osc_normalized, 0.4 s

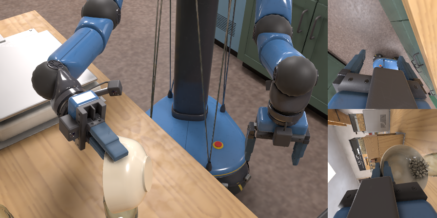R 865 -85 1062, 68 73 -13, 1 -18 -98, 12. L 683 215 902, 0 0 -100, 0 -100 0, 94. Camera 1276 45 1557, -73 -9 -67, -13 99 1

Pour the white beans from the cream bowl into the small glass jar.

[0.001, -0.022, 0.000, 0.044, -0.005, 0.000, 1.00, 0.000, 0.000, 0.000, 0.000, 0.000, 0.000, -1.00]
